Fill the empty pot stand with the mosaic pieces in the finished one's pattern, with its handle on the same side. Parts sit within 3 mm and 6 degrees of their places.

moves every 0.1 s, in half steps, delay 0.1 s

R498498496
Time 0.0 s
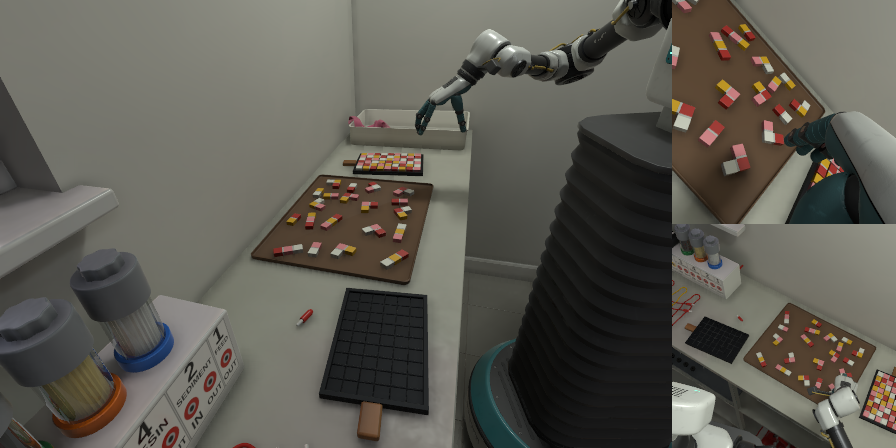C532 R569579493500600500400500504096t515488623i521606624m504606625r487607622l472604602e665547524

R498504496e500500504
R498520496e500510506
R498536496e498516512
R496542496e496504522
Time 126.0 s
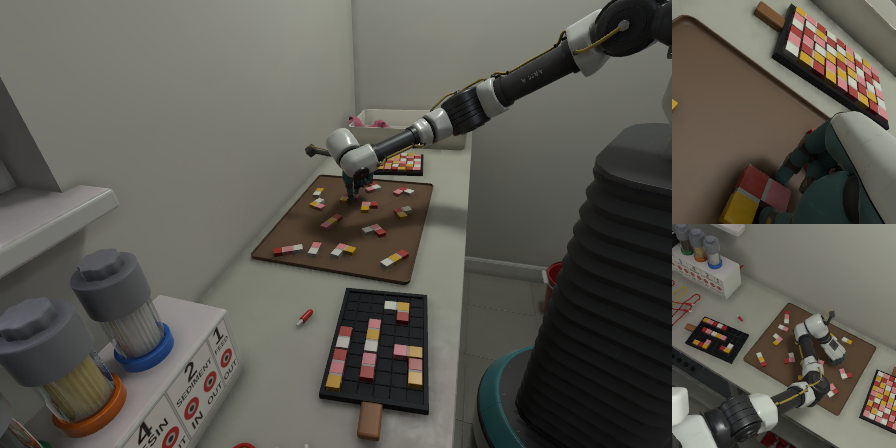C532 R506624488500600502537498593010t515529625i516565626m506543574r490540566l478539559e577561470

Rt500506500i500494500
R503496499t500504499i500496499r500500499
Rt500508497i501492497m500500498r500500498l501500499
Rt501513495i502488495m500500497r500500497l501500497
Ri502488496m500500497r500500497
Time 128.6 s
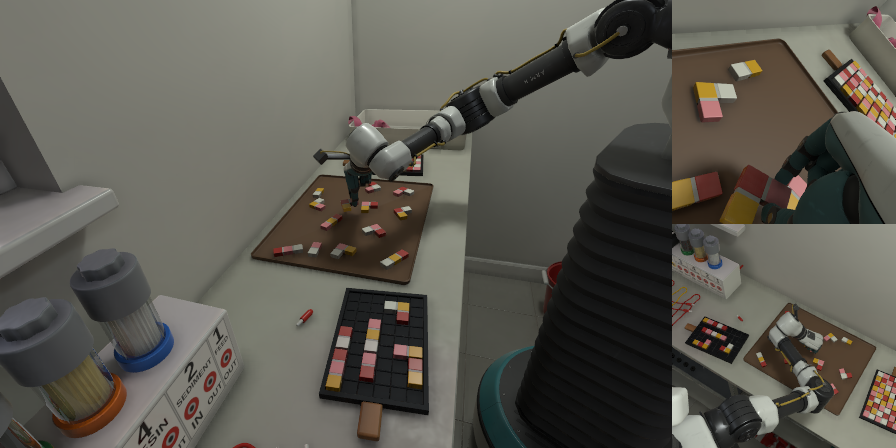C532 R504613459498600503480497598007t515532624i516563625m507545563r490542556l478542551e582564472

R501490429500458500500
R500492430500460500500
R500490430499460502500
R502492431497460501500
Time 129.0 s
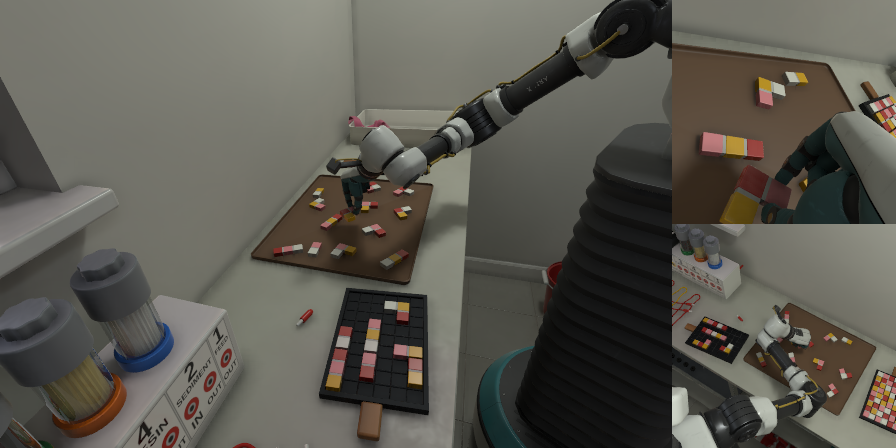C532 R504612447497600502456497590007t515532624i515563625m507545563r490542556l478542551e584569468

R502492431498460499500
R501492433500460500500
R502492431499460502500
R501494433499460502500
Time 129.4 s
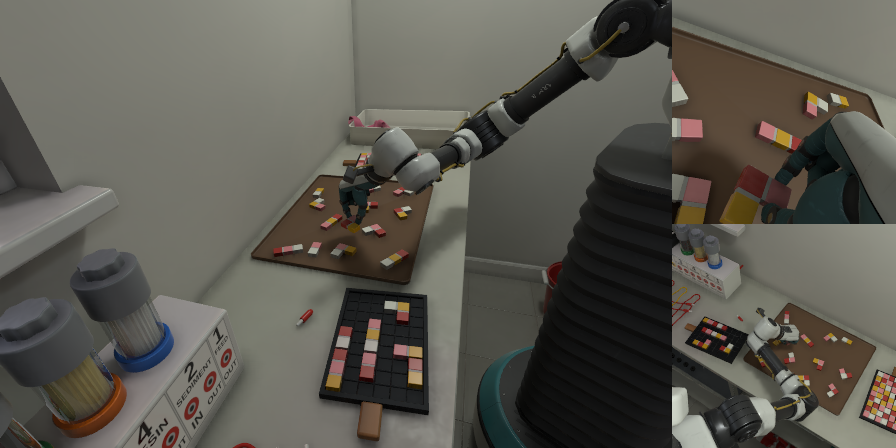C532 R504611433497600501432498574007t515532624i516563625m507545563r490542556l478542551e587575462

R501494433499460502500
R503494434498460499500
R503496434498460499500
R503496434498458499500
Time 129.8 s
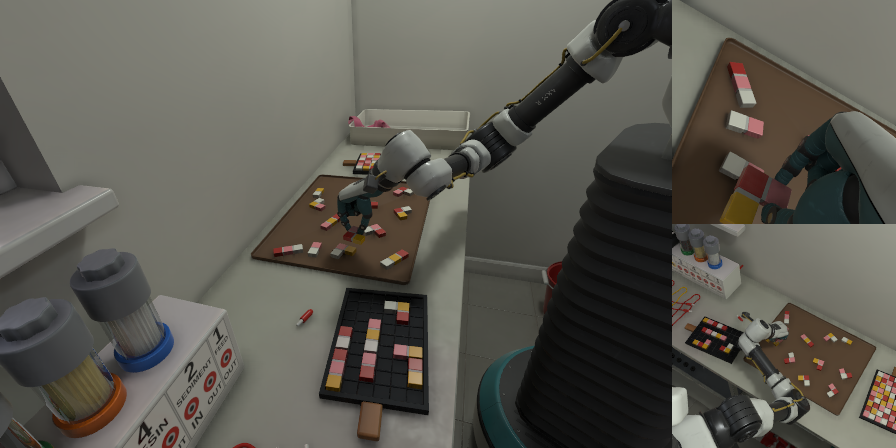C532 R504610419497600499415497552007t515532624i516563625m507545563r490542556l478542551e589580456

R503496434499458502500
R505496434499460502500
R505496434499460502500
R505498434498460499500
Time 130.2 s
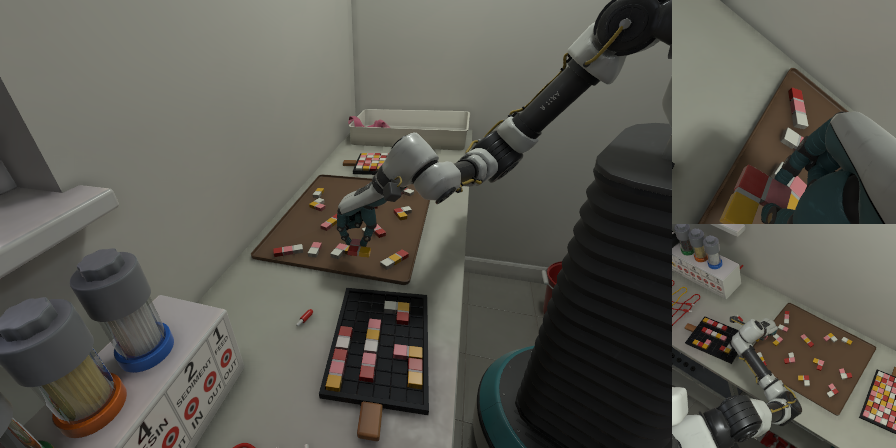C532 R504610406497600498403497526007t515532624i515563625m507545563r490542556l478542551e591584449

R504498436498460499500
R506500437498460499500
R506498437499460502500
R506498437497460501500
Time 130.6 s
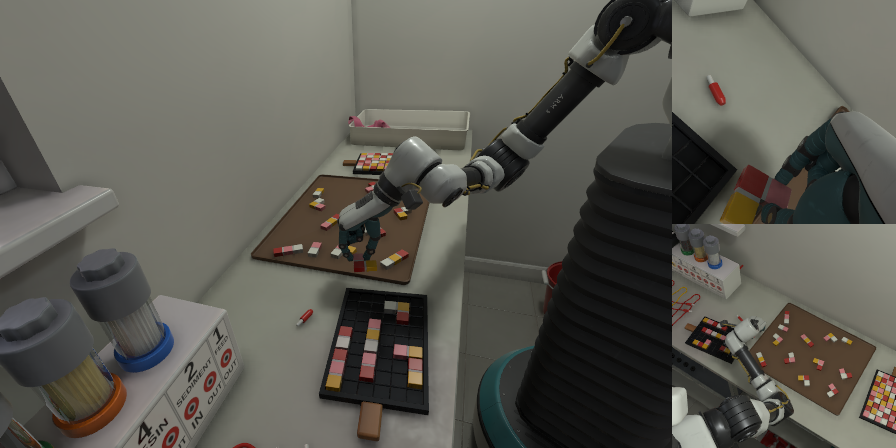C532 R505610393498600497400498498007t515532624i516563625m507545563r490542556l478542551e592586443

R506500437498460499500
R506500437498460499500
R506502437500458500500
R507502439500460500500
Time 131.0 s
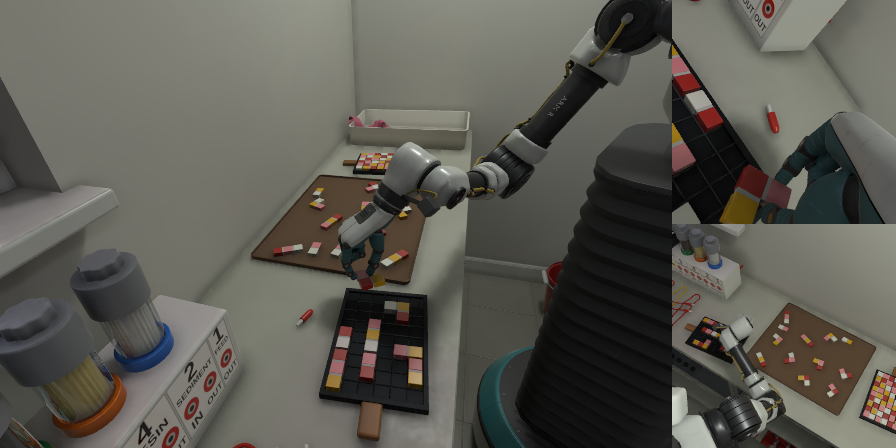C532 R506611380499600495405498470007t515532624i516563625m507545563r490542556l478542551e592588435

R508500437498460499500
R508500437498460499500
R508502437498458499500
R509504440500458500500
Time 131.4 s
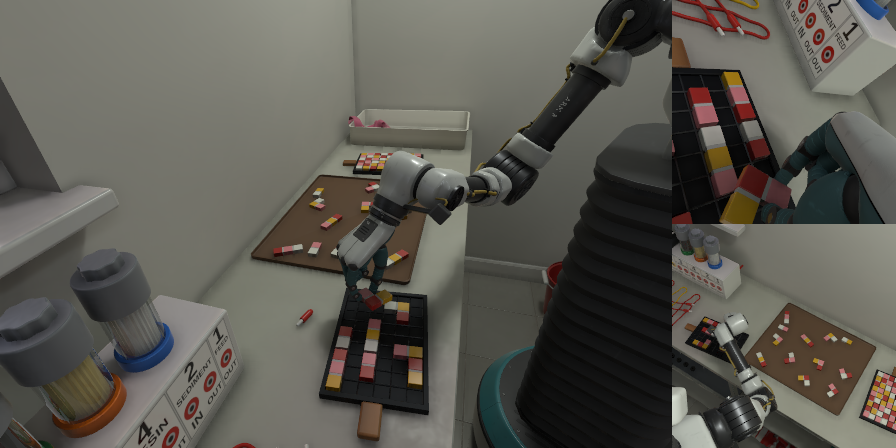C532 R507612368501600495417498445007t515532624i516563625m507545563r490542556l478542551e590587427

R509502440499460502500
R509502440497460501500
R511502441498460499500
R511504442500460500500
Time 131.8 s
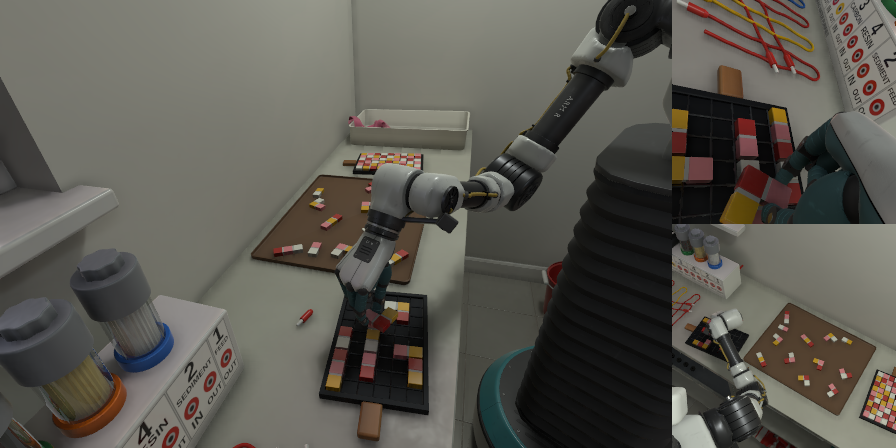C532 R508614354502600495439497421007t515532624i516563625m507545563r490542556l478542551e586584416

R511504442500460500500
R511504441498460499500
R510502444498460499500
R510502451500466500500
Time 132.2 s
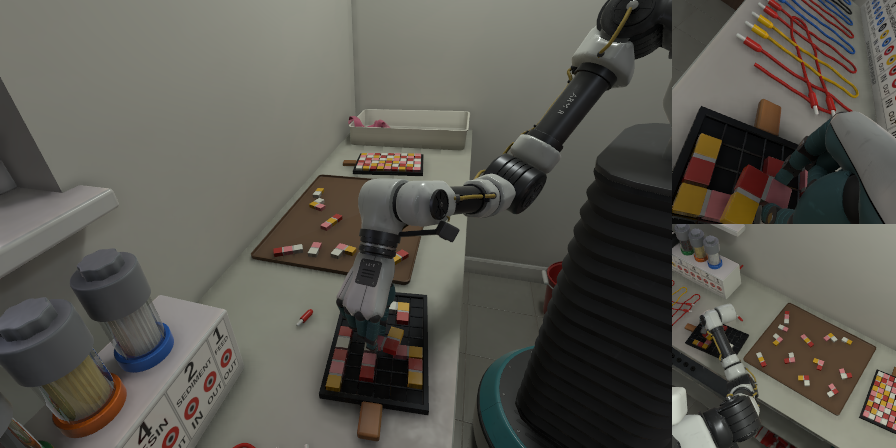C532 R510615344504600496460498409007t515532624i516563625m507545563r490542556l478542551e583581409

R509500461500474500500
R509498473500482500500
R507498485500488500500
R504498495
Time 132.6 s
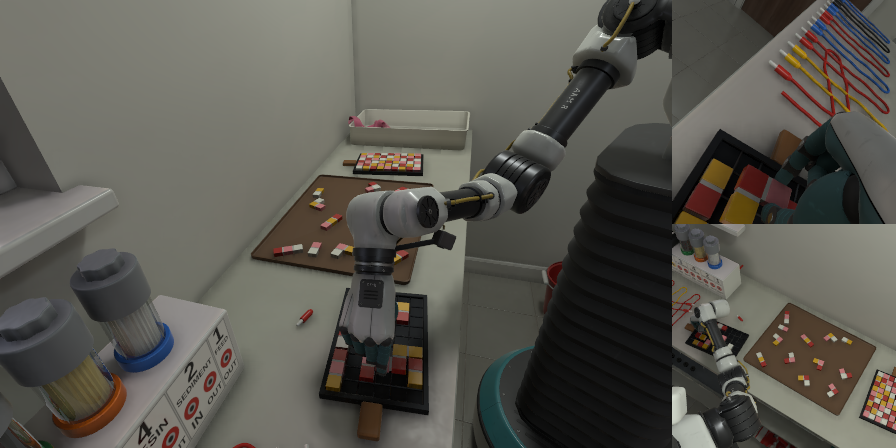C532 R511616335505600496479497402007t515532624i515563625m507545563r490542556l478542551e580576401

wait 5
R502496501
hold
hold
R501504503499502502500
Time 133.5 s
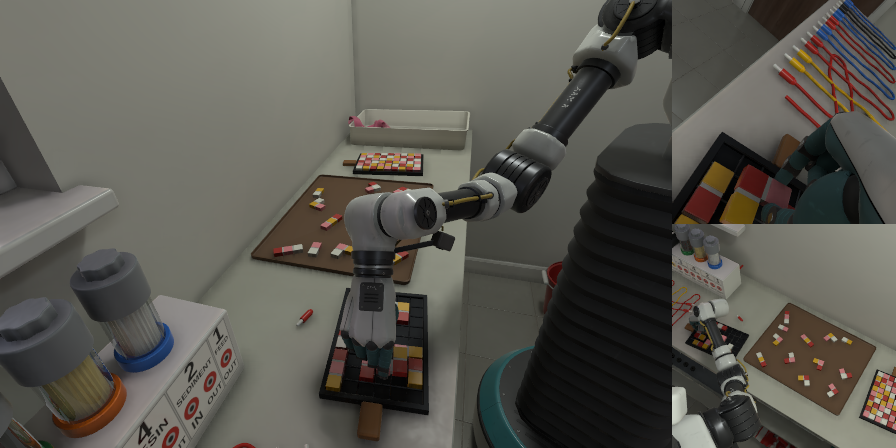C532 R511616335505600497481498402007t515532624i516563625m507545563r490542556l478542551e580575400

R503512503501506503500
R503518503
R504516501
R504514501
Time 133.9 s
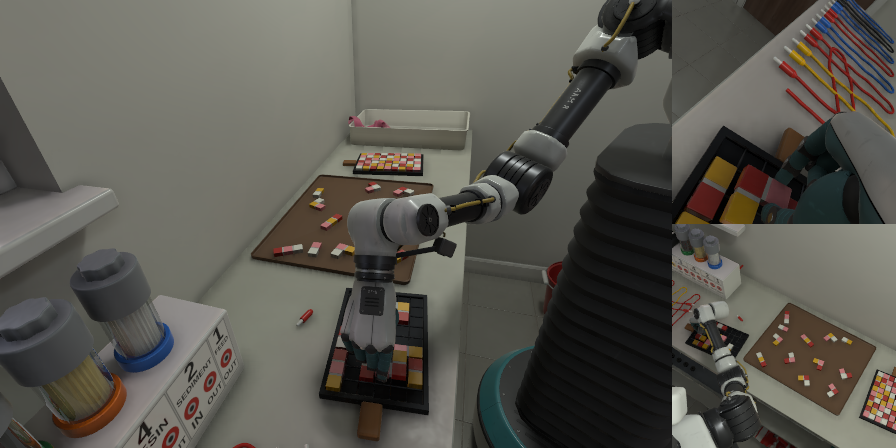C532 R511619335504600497478498402007t515532624i515563625m507545563r490542556l478542551e581576400

R503512499
R503508499
R503504499t501509498i501491498
Rt500503499i500497499
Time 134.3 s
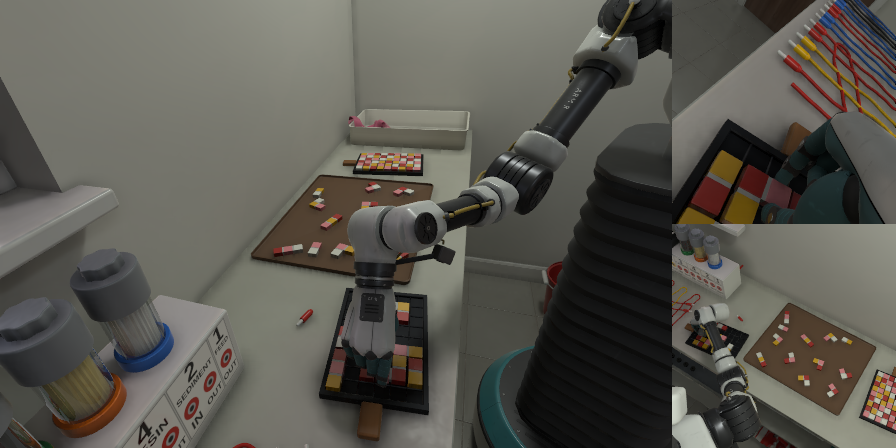C532 R511622335504600497478498402007t515532624i515563625m507545563r490542556l478542551e581576400

Rt500499500i500501500
Rt500497500i500503500
Rt500496500i500504500
hold
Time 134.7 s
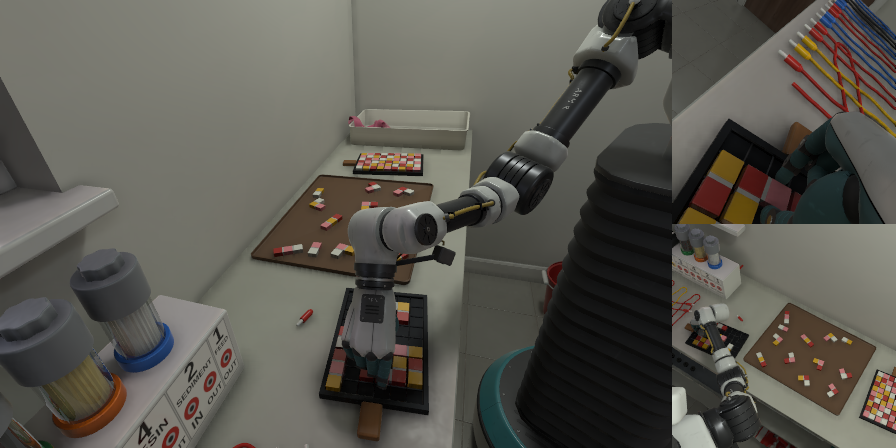C532 R511623335504600497478498402011t515529625i515566625m507545563r490542556l478542551e581576400

Rt500496500i500501500m500499504r500498502l500499501
Rt500498500m500499506r500498506l501498505
Rm500500506r500499505l500499504
R504486501m500500502r500500503l501499503
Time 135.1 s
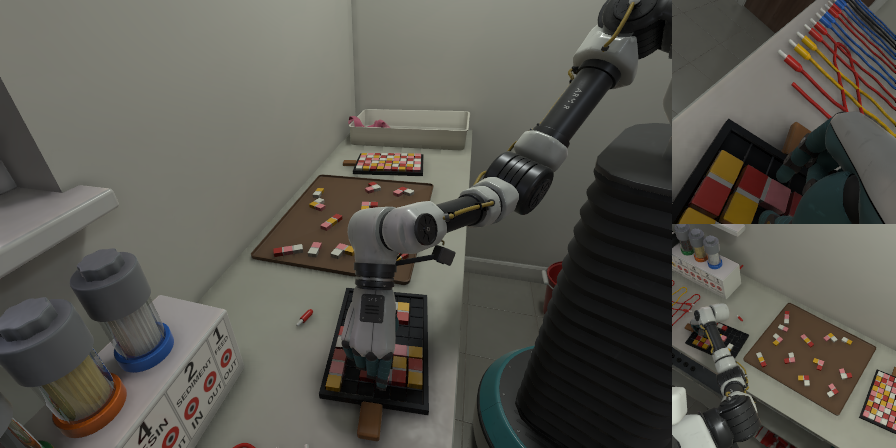C532 R511623335504600497478498402015t515526625i515568625m507544567r490540560l478540554e581576400

R504474501i500501500m500500502r500500502l500500502
R501466504500502500500m500500502
R496466511500504500500t500495500i500505500r500500502l501500502
R487472527500510500500t500483500i500517500m500500502r500500502l501500502
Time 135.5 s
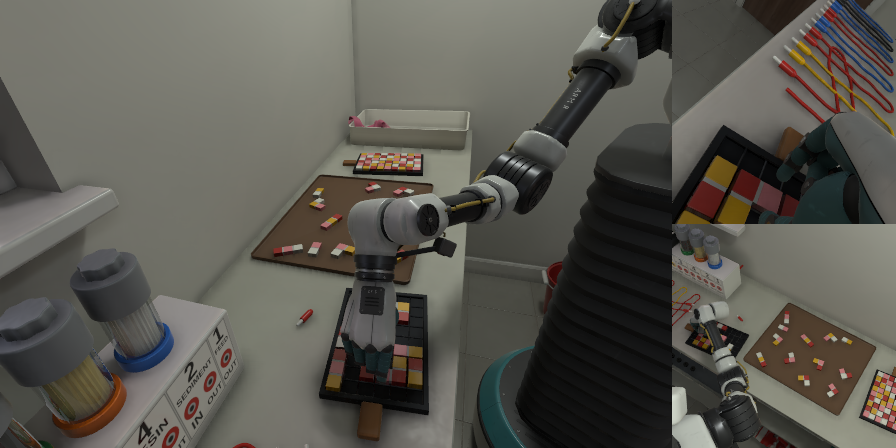C532 R511618336504600497477498403016t515525625i515569625m507544570r490540562l478540556e581576401

R479480546499516502500t500474500i500525500m500500502r500500502
R465482566501526503500m500500503r500500502l500500502
R458480583502532501500r500500502
R452478594502534501500
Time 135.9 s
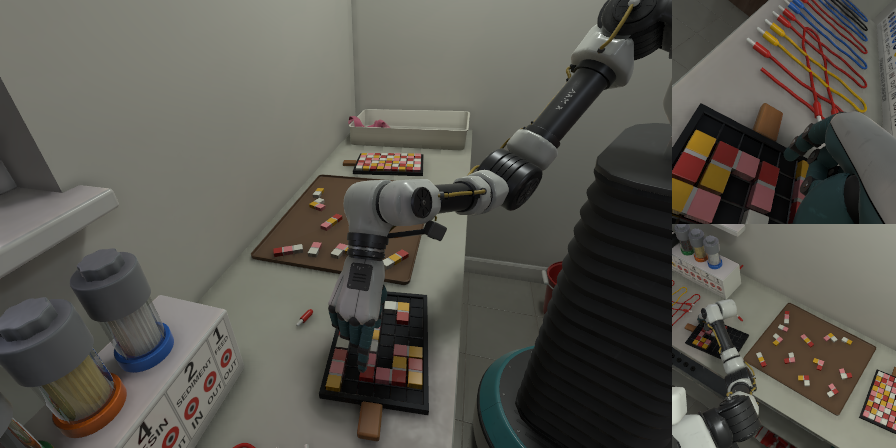C532 R505615346503600497465498406053t515501625i515593626m507544573r490540565l478539559e580577407

R451480596500534500500
R450482593501536503500
R451484591501536503500
R452490594502536501500
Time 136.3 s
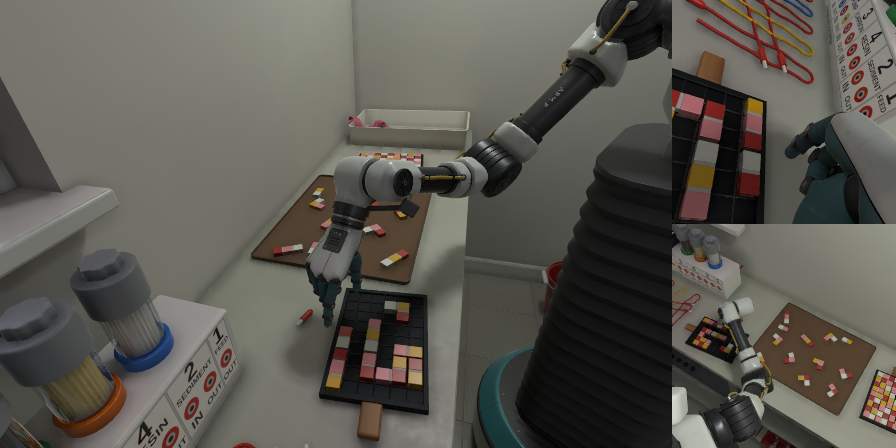C532 R495611365501600497443498418056t515498625i515595625m507544574r490540566l478539559e577578422

R451492596502536501500
R451496596501536503500
R451498596501536503500
R450500593502536501500
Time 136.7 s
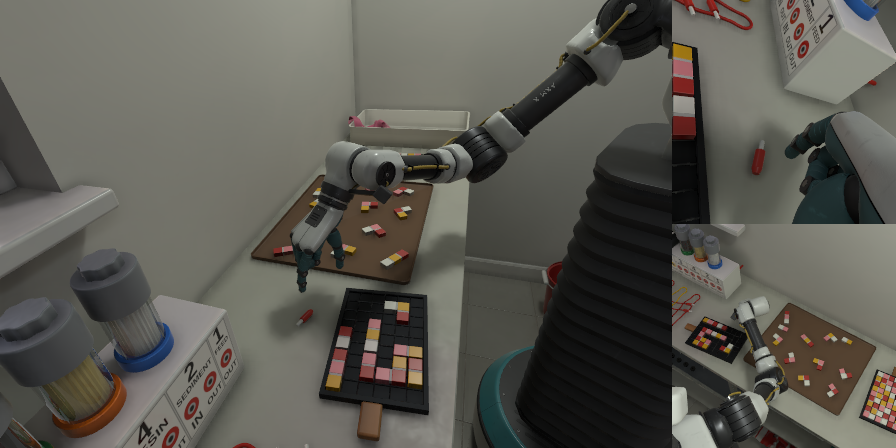C532 R485611384500600497424498435056t515498625i515595625m507544574r490540566l478539559e574575434

R450504593502536501500
R453508592502534501500
R452510594502534501500
R451510596504536501500
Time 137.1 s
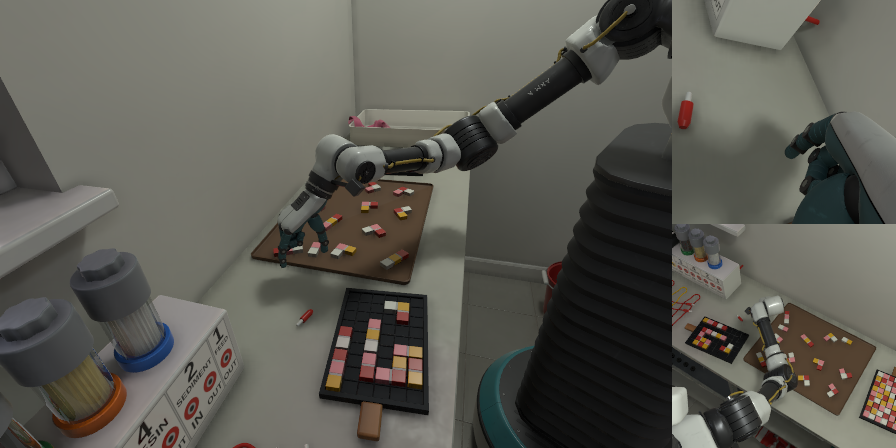C532 R474613403500600498411499455056t515498625i515595625m507544574r490540566l478539559e571571442

R453512590503536503500
R460512577501530503500
R469508561502524501500
R482504542502516501500
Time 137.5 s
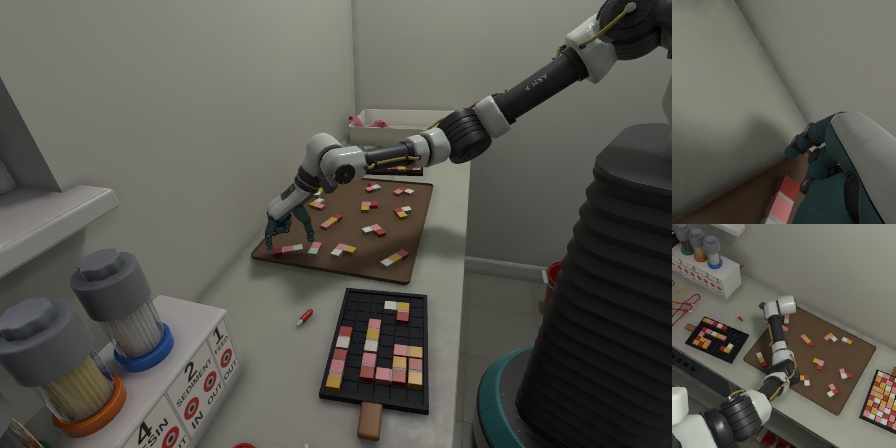C532 R465616420499600499403499476056t515498625i515595625m507544574r490540566l478539559e568567443

R490500524502510501500
R498498512
hold
hold
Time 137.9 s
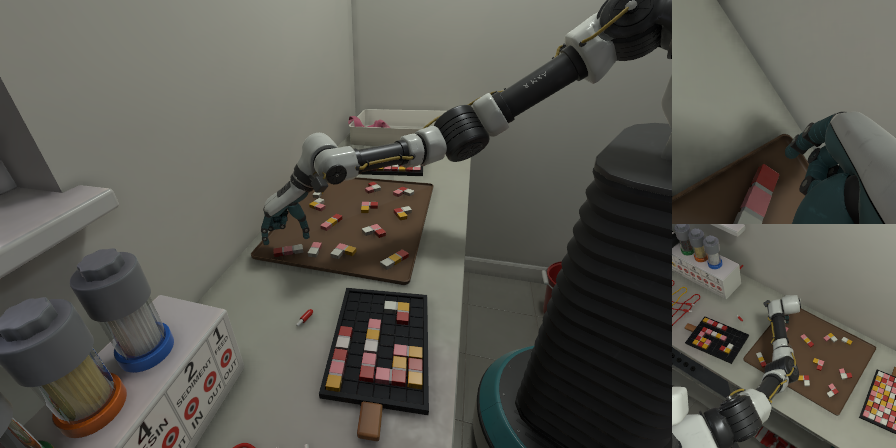C532 R462617425499600500402499482056t515498625i515595625m507544574r490540566l478539559e566565441

R503496499
hold
hold
R505506497499500502500
R504516495
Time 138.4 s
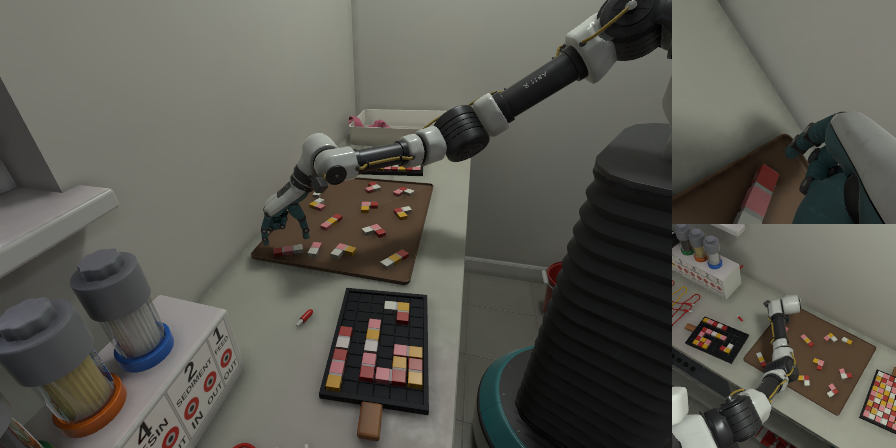C532 R462617425499600500402499482056t515498625i515595625m507544574r490540566l478539559e566565441

R506520496
R503516497
R504514499
R504512499
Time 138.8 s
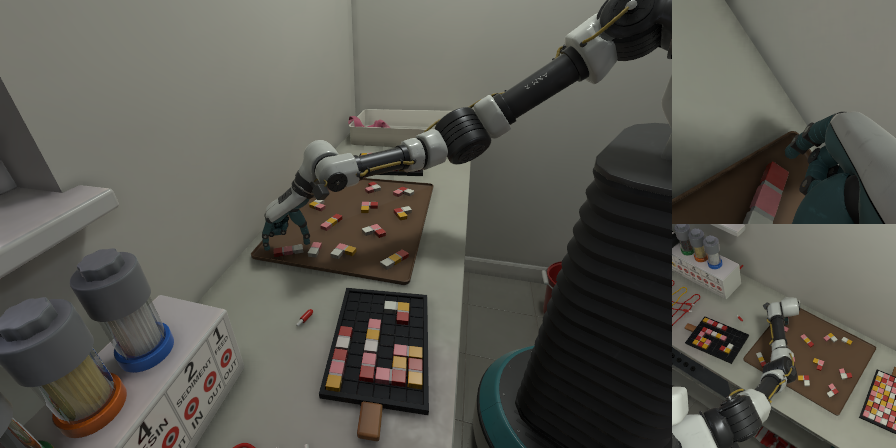C532 R462621424499600500402499482056t515498625i515595625m507544574r490540566l478539559e566566439

R503506499
R503504499
hold
hold
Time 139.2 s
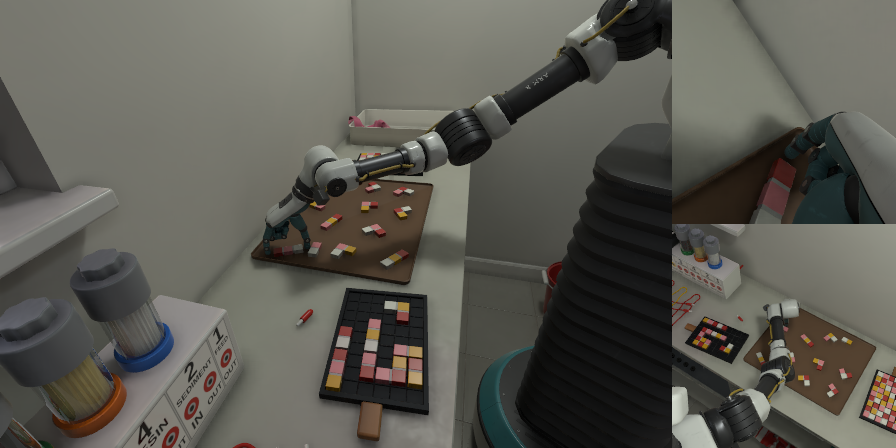C532 R462624424499600500402499482056t515498625i515595625m507544574r490540566l478539559e566566438

hold
Rt501504500i500495500
hold
Rt500504500i500495500
Rt500504500i500495500
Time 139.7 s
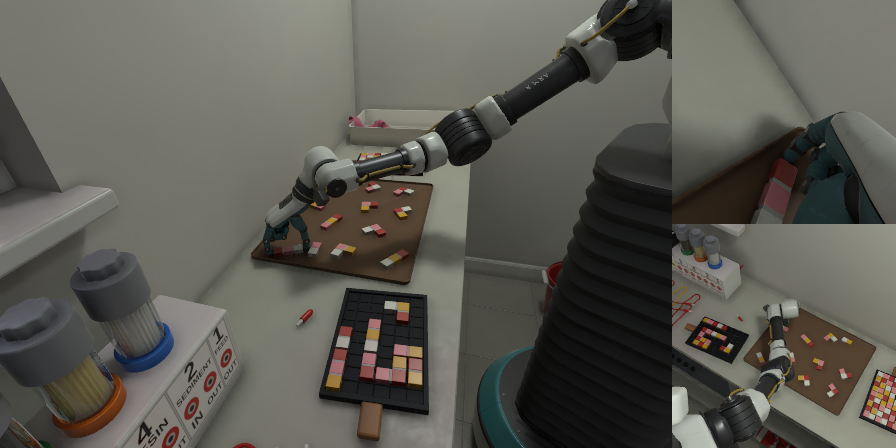C532 R462624424499600500402499482050t515502625i515590625m507544574r490540566l478539559e566566437

Ri500495500
Rt500504500i499500500
Rt500503500i500497500
Rt500507500i501492500m500500498r500500498l501500498
Rt500510500i501487500m500500497r500500497
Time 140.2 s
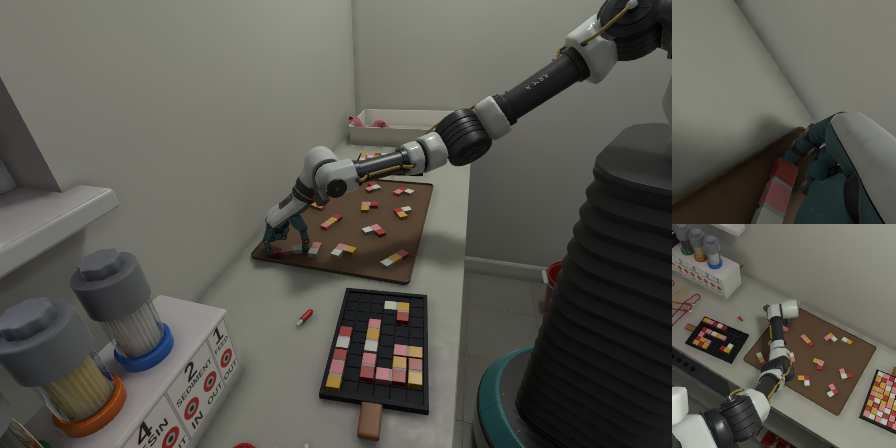C532 R462624424499600500402499482047t515504625i515588625m507544574r490540566l478539559e566566437

Rm500500497l501500497
R504490501t500512500i500487500m500500497r500500497
R504478501m500500497r500500497l501500498
R507468498m500500497l500500498
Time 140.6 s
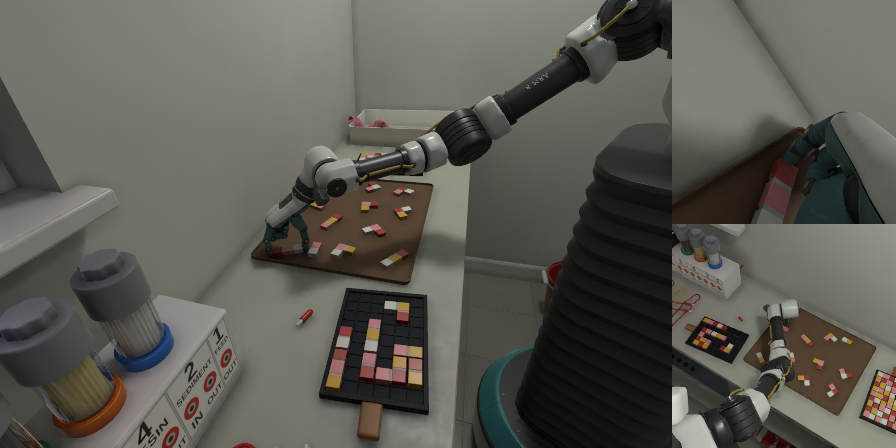C532 R462623424499600500402499482046t515504624i515586625m507544570r490540562l479540556e566566438

R508460494m500500497r500500497l500500498
R515460482500504500500
R524464466500508500500m500500497r500501497l500501498
R540470442498512499500
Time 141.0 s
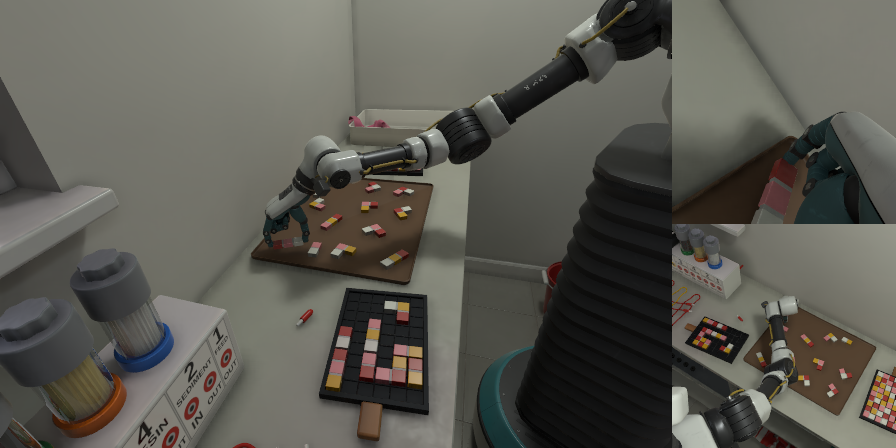C532 R464617422498600500401498484046t515504624i515586626m507544566r490540559l479540554e567566441

R553472423500516500500m500500497r500501498l500501498
R562472409500520500500
R563474405500520500500
R564478403500520500500t500513500m500501499r500501499l500501499
